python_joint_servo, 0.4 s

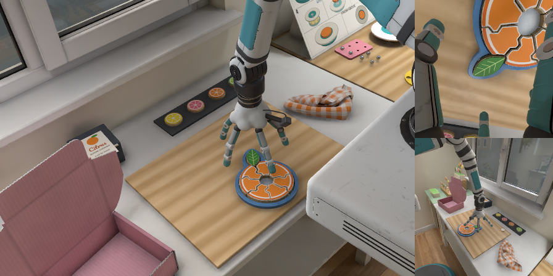R joints 9 60 102 0 19 -59, 546 -80 68, 0 0 -100, 65 76 0, 158, tips 0 -89 147, 111 -36 131, 52 72 147, -52 73 147, -112 -37 129. Torso joints 860. Base. Camera -91 586 926, 58 -47 -66, -69 -72 -10
arm.servo_j([0.163, 1.044, 1.772, -0.001, 0.323, -1.030])
arm.gripper.move(0.158)
arm.move_thumb(0.000, -0.089, 0.147)
arm.move_index(0.111, -0.036, 0.131)
arm.move_middle(0.052, 0.072, 0.147)
arm.move_ring(-0.052, 0.073, 0.147)
arm.move_little(-0.112, -0.037, 0.129)
torso.move(0.860)
base.move(0.000, 0.000, 0.000)

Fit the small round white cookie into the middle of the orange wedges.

arm.servo_j([0.181, 1.059, 1.731, 0.009, 0.351, -0.953])
arm.gripper.move(0.149)
arm.move_thumb(0.000, -0.077, 0.146)
arm.move_index(0.113, -0.036, 0.129)
arm.move_middle(0.048, 0.067, 0.146)
arm.move_ring(-0.049, 0.067, 0.146)
arm.move_little(-0.113, -0.037, 0.129)
